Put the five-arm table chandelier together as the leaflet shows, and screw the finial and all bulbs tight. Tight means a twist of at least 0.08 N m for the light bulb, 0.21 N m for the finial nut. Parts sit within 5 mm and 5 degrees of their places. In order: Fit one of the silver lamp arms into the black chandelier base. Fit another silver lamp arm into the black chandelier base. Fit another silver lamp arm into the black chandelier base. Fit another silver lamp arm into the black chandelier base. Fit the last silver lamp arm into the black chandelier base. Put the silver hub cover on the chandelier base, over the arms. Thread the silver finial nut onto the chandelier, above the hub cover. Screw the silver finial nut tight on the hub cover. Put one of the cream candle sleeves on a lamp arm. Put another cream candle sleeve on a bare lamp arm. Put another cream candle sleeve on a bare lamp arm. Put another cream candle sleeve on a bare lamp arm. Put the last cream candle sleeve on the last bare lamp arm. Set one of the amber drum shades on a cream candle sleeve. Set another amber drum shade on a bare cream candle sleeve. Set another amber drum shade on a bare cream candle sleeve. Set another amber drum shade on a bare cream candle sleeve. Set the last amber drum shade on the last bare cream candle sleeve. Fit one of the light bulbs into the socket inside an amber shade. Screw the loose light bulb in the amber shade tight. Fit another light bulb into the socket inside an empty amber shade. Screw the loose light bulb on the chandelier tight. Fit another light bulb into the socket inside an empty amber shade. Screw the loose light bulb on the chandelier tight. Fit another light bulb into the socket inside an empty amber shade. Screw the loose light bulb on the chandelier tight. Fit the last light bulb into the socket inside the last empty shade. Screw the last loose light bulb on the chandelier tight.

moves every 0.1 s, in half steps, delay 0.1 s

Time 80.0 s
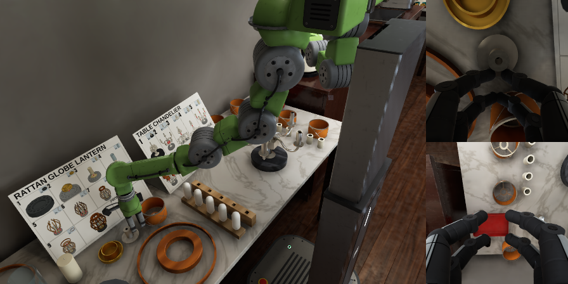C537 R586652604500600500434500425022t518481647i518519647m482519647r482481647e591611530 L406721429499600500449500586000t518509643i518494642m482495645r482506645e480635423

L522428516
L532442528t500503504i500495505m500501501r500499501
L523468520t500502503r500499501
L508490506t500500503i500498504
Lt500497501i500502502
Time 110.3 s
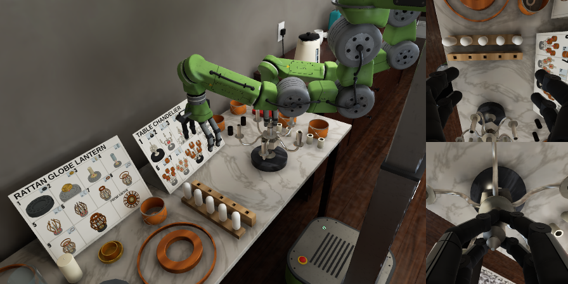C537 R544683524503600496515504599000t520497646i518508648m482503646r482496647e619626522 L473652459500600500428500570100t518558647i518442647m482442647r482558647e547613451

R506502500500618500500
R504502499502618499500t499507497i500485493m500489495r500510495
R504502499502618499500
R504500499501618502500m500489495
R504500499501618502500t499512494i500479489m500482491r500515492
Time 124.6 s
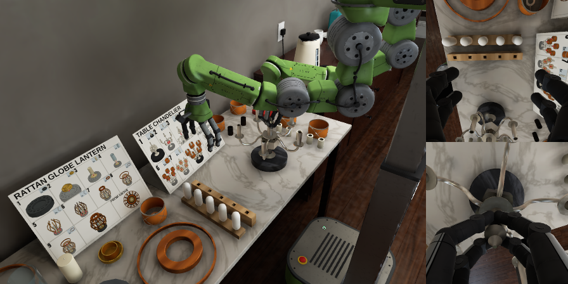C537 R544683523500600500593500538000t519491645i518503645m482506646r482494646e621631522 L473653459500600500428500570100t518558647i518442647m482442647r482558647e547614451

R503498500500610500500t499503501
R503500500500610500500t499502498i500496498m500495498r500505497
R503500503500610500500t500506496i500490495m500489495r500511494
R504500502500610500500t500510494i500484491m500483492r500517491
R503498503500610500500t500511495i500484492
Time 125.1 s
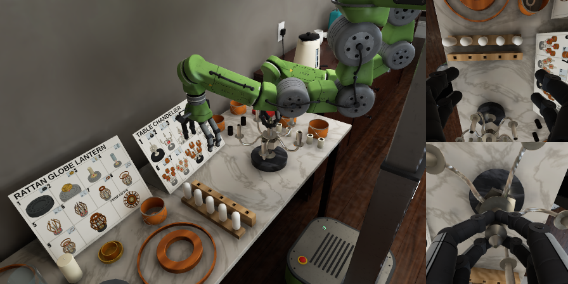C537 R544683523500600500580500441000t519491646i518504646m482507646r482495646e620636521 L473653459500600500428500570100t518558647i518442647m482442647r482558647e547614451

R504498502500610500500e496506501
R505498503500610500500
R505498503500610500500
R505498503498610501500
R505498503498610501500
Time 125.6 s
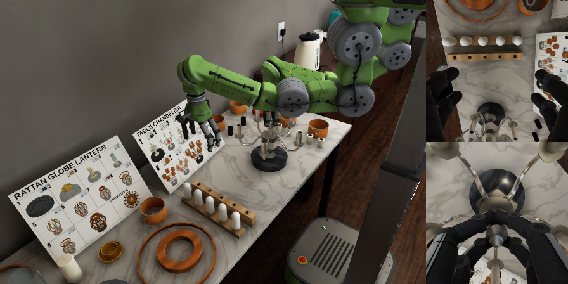C537 R544683523500600500491500400000t519492646i518503646m482507646r482495646e620639521 L473653459500600500428500570100t518558647i518442647m482442647r482558647e547613451

R505498503500610500500
R505498503499610498500
R506498500499610498500
R506498500500610500500
R506498500500610500500
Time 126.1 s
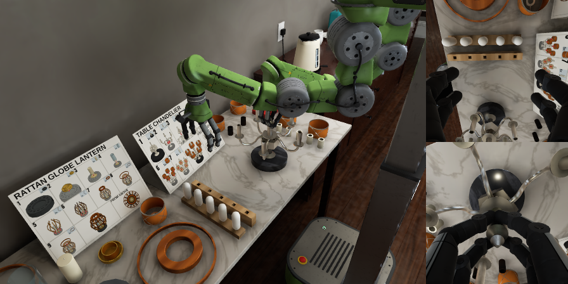C537 R544683523500600500411500455000t519492646i518504646m482507646r482496646e618642522 L473653459500600500428500570100t518558647i518442647m482442647r482558647e547613451

R507498502500610500500
R507498502500610500500
R504498502500610500500
R504498502500610500500t500505497i500491495m500490495r500509495
R507498502498602501500t500497500i500503499m500501499r500497499
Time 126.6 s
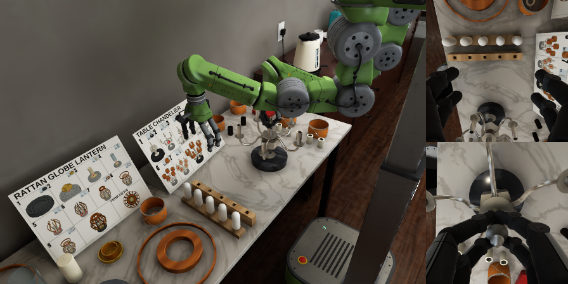C537 R544683523500600500415500553000t519492646i518504646m482507646r482496646e617646522 L473653459500600500428500570100t518558647i518442647m482442647r482558647e547613451

R507498502498564501500t500492501i500512501m500509501r500489501
R504498502500524500500t500492501i500513501m500509501r500489501
Ri500512501r500491501
hold
R503500500500492500500i500501500
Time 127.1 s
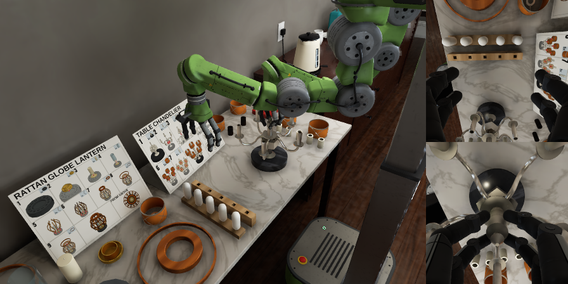C537 R544683523500600500442500581018t519484646i518517647m482516647r482484647e617647522 L473652459500600500428500570100t518558647i518442647m482442647r482558647e547613451

R503500500500454500500
R503498500500414500500i500498500
R503498500500394500500
R503498500501390502500
R503498500501390502500
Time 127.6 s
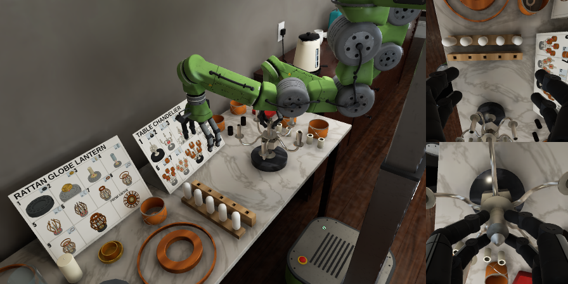C537 R544683523500600500405500531017t519483646i518517647m482516647r482483647e617646522 L473653459500600500428500570100t518558647i518442647m482442647r482558647e547613451

R503498500500390500500
R503500500500390500500
R503500500500390500500
R503500500500392500500
R503498500500392500500
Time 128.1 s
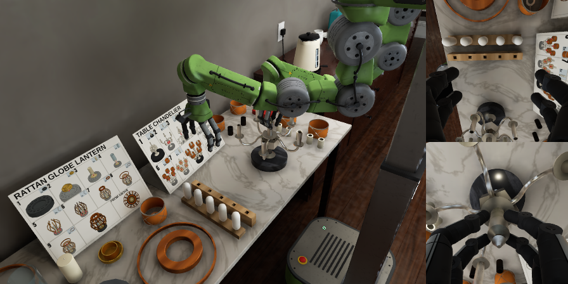C537 R544683523500600500424500435017t519483646i518517647m482516647r482483647e618643522 L473653459500600500428500570100t518558647i518442647m482442647r482558647e547613451

R503498500501390502500
R503498500501390502500
R503498500501392502500
R503498500500390500500
R503498500500390500500
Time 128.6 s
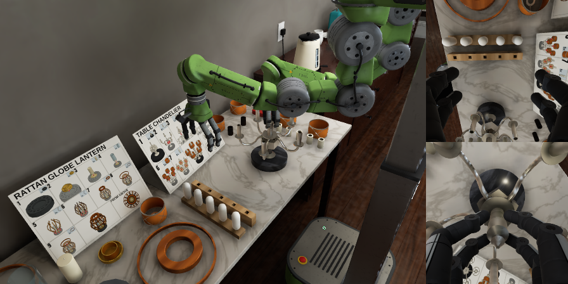C537 R544683523499600500515500401017t519483646i518517647m482516647r482483647e619640522 L473653459500600500428500570100t518558647i518442647m482442647r482558647e547613451

R503500500500390500500
R503500500501390502500
R503498500501390502500
R504498499501390502500
R504498499500390500500
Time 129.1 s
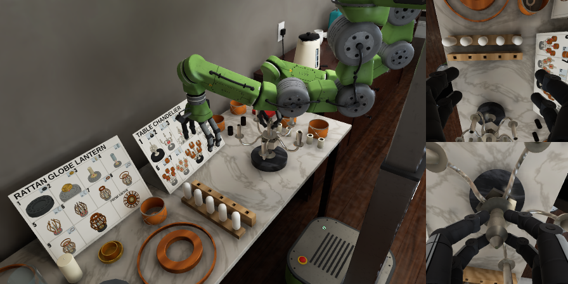C537 R544683523500600500592500462017t519483646i518517647m482516647r482483647e620636522 L473653459500600500428500570100t518558647i518442647m482442647r482558647e547613451

R504498502500392500500
R501498502501390502500
R503500500501390502500
R503498500500390500500t500503500i500496500m500496500r500503500
R503498500500392500500t500505500i500494500m500494500r500505500
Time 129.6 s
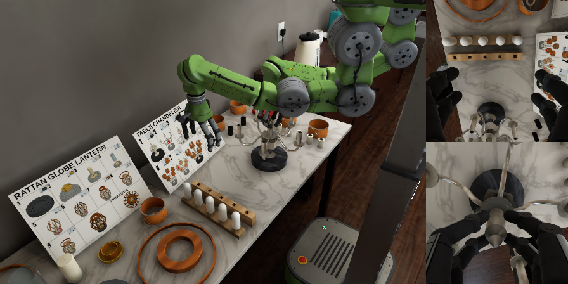C537 R544683523500600500581500559017t519484646i518517647m482516647r482483647e621632521 L473653459500600500428500570100t518558647i518442647m482442647r482558647e547613451

R503498500501398502500i500494500m500494500r500505500
R503498500500436500500t500505500i500494500m500494500r500505500
R503500500500478500500t500505500i500494500m500494500r500505500
R503500500t500499500i500494500m500494500r500505500
Rt499501499i500497498m500497498r500502499e506484500
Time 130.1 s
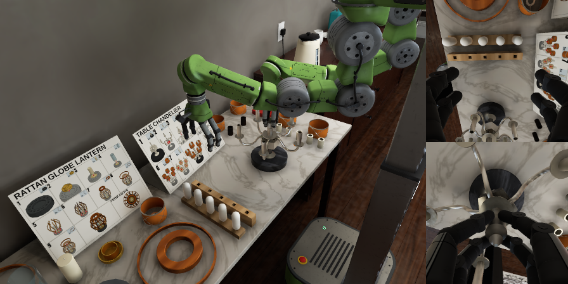C537 R544683523500600500534500594003t519490647i518509648m482508647r482490647e621629521 L473653459500600500428500570100t518558647i518442647m482442647r482558647e547613451

R506500500500500500500t499506498i500491496m500492496r500507497e503482500 Le498502501
Rt500511496i500487493m500488494r500512494
R503498500t500512495i500485493m500488494r500514494
Rt500512494i500483491m500485492r500515492
R504496499498508501500t499509496r500515493
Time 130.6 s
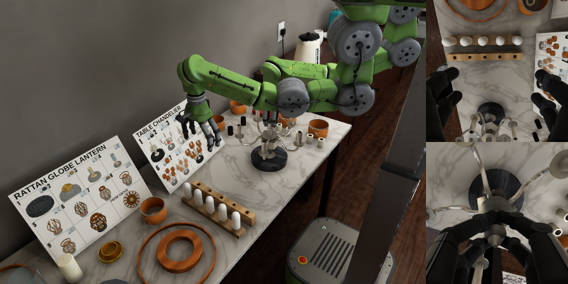C537 R544683523500600500534500594000t519494645i518506646m482505646r482493646e621627521 L473653459500600500428500570100t518558647i518442647m482442647r482558647e547614451

R503498497498546501500i500484492
R503498497500586500500
R503496497500606500500
R502498499500610500500
R502498499500610500500
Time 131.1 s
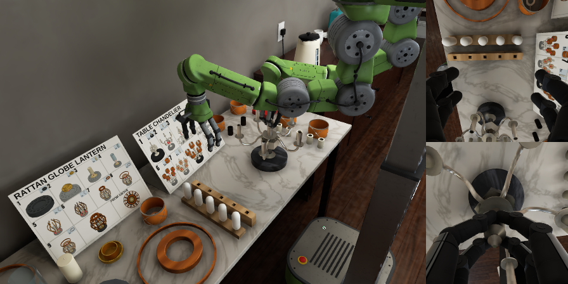C537 R544683523500600500583500556000t519494646i518505646m482505645r482494646e621630521 L473653459500600500428500570100t518558647i518442647m482442647r482558647e547614451

R503496500500612500500m500485493
R501498502500610500500
R501498502500610500500
R501498502501610502500
R501498504501610502500
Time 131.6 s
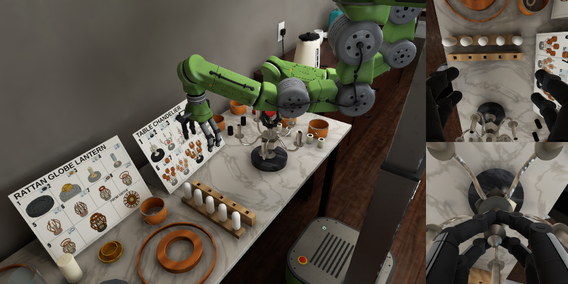C537 R544683523500600500591500458000t519494646i518505646m482505646r482494646e621634521 L473653459500600500428500570100t518558647i518442647m482442647r482558647e547614451

R501498504500610500500
R502498506500610500500
R504498505500610500500
R504498505500610500500
R505498506500610500500
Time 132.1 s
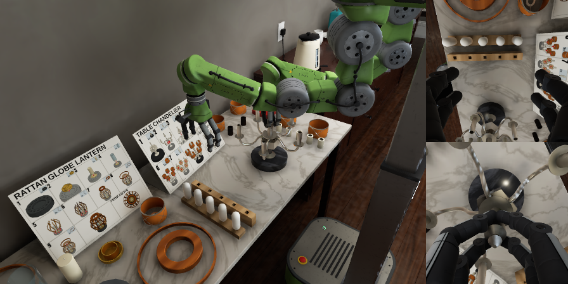C537 R544683522500600500512500401000t519494646i518505646m482505646r482494646e620638521 L473653459500600500428500570100t518558647i518442647m482442647r482558647e547614451

R505498506500610500500
R507498505500610500500t499509496m500484492
R507498505500610500500
R508498503500612500500r500514493
R508498503500610500500
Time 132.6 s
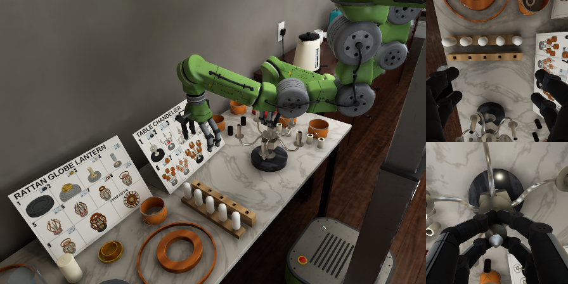C537 R544683523499600500422499438000t519495646i518506646m482505646r482494645e619642522 L473653459500600500428500570100t518558647i518442647m482442647r482558647e547614451

R507498502500610500500i500483492
R507498502500610500500
R507498502500610500500
R507498502499610498500i500483492
R507498502497610500500t499504498i500489495m500490495r500508496
